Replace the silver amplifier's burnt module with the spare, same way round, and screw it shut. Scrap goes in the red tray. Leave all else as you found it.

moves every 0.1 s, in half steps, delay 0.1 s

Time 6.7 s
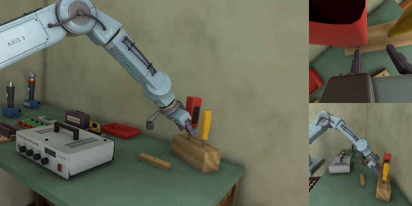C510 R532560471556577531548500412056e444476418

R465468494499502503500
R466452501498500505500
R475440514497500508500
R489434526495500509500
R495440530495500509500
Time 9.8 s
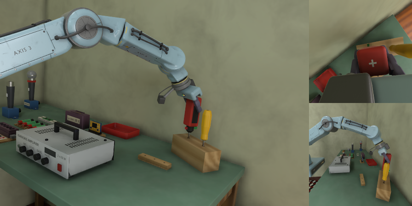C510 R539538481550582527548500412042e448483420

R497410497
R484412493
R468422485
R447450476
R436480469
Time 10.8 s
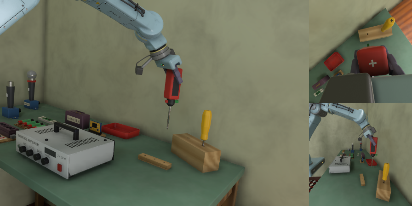C510 R512516469551581528548500413041e421450406

R400500454500502500500
R402498453
R400500454
R402500453
R405502456
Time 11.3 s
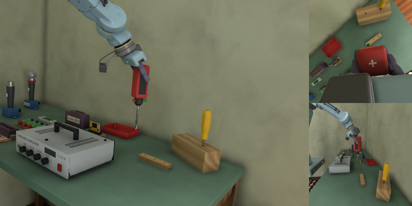C510 R485516458551581528548500412041e400437395

R411506460
R434516470
R460524481
R484516491
R495504498
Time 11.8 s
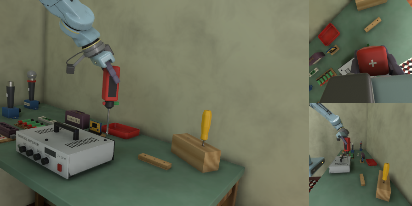C510 R467520450551581528548500412041e391434388

hold
hold
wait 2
R502504499
R501510497499500498500
R501512497
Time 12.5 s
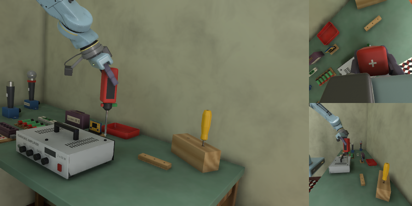C510 R467521450551581528548500412041e391434388

R500510500
R500508500
R499510498
R502512499
R502514499
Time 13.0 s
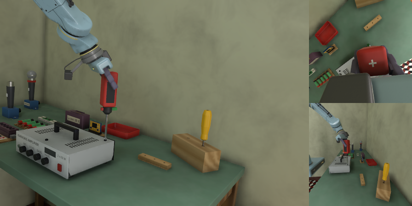C510 R467523449552581528548500412041e391434390

R502516499
hold
hold
hold
hold
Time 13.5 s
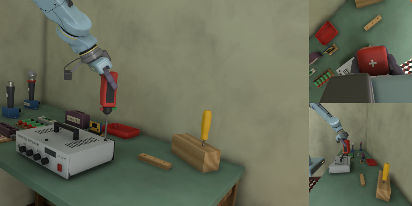C510 R467523449552581528548500412041e391434390

hold
hold
hold
hold
hold
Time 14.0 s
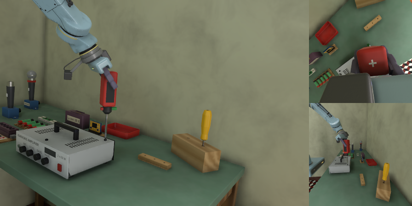C510 R467523449552581528548500412041e391434390

hold
hold
hold
hold
hold
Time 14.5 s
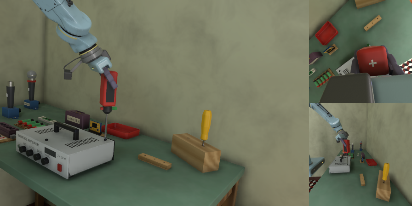C510 R467522449552581528548499412041e391434389

hold
hold
hold
hold
hold
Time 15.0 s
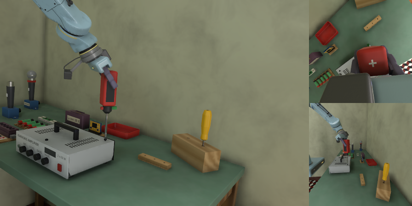C510 R467522449552580528548499412041e391434389

hold
hold
hold
hold
hold
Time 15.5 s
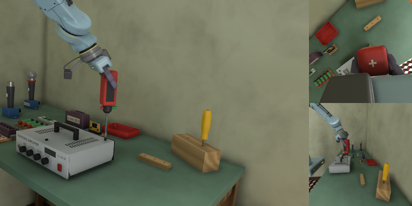C510 R467522449552580528548499412041e391434389

hold
hold
hold
hold
hold
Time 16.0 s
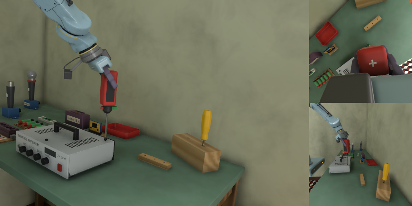C510 R467522449552580528548499412041e391434389

hold
hold
R503498501
R502472499
R492438497
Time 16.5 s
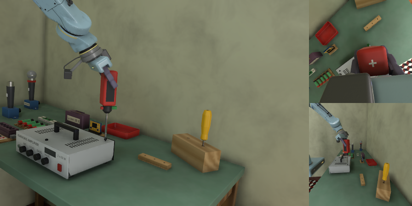C510 R467521450552581528548499412041e391434387

R473422491
R442444484
R415474476
R400494471
R398500472
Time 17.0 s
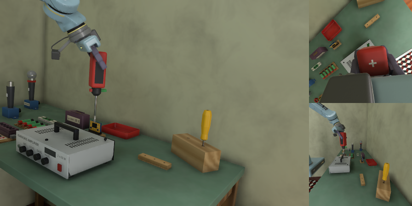C510 R453508446552581528548500412041e382431370

R396504471
R402508470
R419528476
R441546482
R467550492
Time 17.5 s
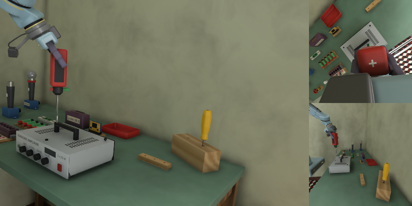C510 R428512439552580528548500412041e378431357

R483542494
R492526497
hold
hold
hold
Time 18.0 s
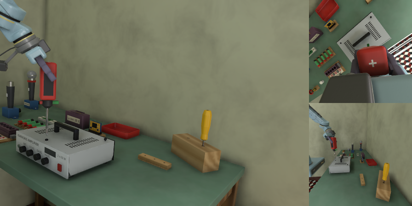C510 R424520438552581528548500412041e378431360

hold
hold
R502498499
hold
hold
R500500500
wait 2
R497504499
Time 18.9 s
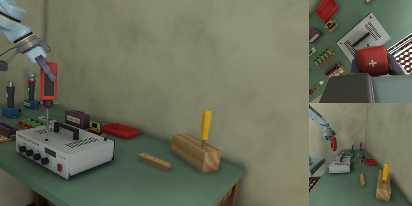C510 R425520438552581528548500412041e378431360

R497510499
R498512501
R500510500
R500510500
R500512500
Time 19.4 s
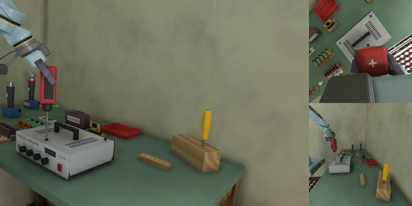C510 R425523438552581528548500412041e378431363

R500512500
R500516500
hold
hold
hold
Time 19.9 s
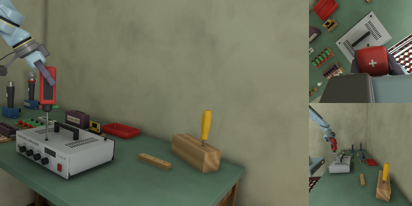C510 R424523438553580528548499412041e378430363

hold
hold
hold
R504518499
hold
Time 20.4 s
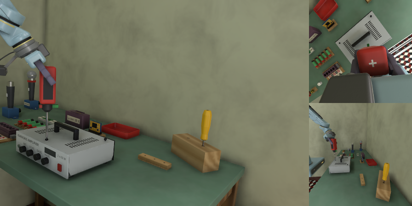C510 R424523438553580528548499412041e378430363

hold
hold
hold
hold
hold
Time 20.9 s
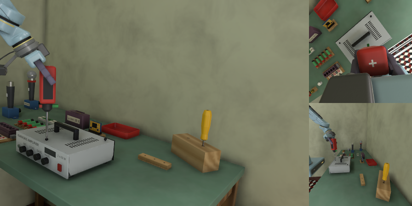C510 R424522438553580528548499412041e378430363

hold
hold
hold
hold
hold
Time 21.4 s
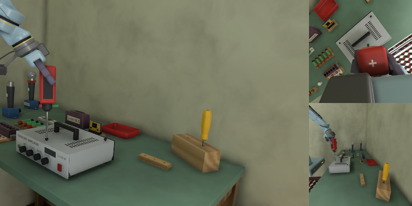C510 R424522438553580528548499412041e378430363

hold
hold
hold
hold
hold
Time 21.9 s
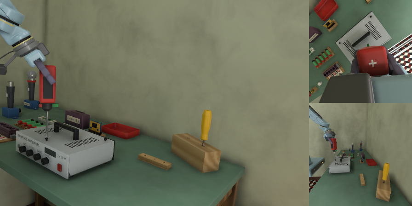C510 R424522438553580528548499412041e378430362

hold
hold
hold
hold
hold
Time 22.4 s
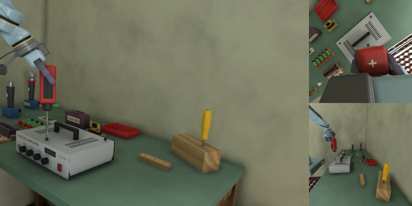C510 R424522438553580528548499412041e378430362

hold
hold
hold
R504500499
R503474501
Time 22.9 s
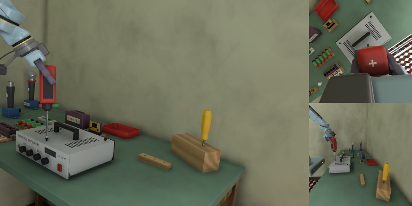C510 R424522438553580528548499412041e378431362

R500440511499500503500
R495422526
R495446558
R493474591
R490494605
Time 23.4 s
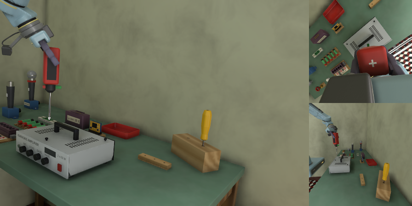C510 R424508450552581528548499412041e379431365

R488496606
R489500603
R489508601
R491526579
R495544558
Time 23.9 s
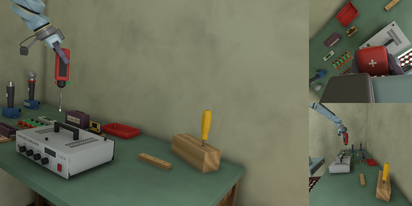C510 R421511477552581528548500412041e382434390

R498550533
R497542514
R499522503
hold
hold
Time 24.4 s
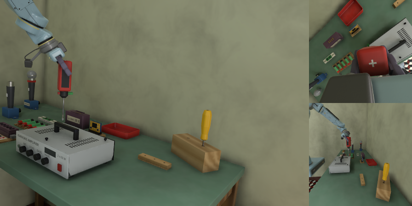C510 R421520482551581528548500412041e383436398

hold
R497506499
R496512500
R498512501
R500510500
R499510498
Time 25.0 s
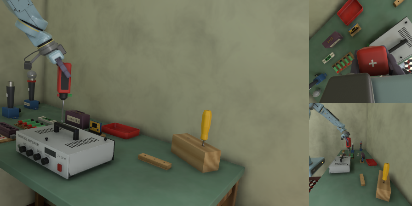C510 R421522482551581528548500412041e382437399

R499512498
R500512500
R500514500
R500516500
hold
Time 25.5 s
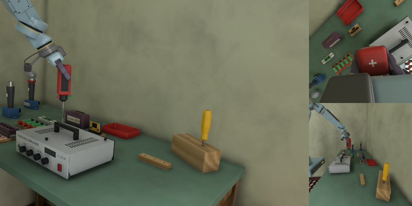C510 R420523482552581528548500412041e382437400

R502516499
hold
hold
hold
hold
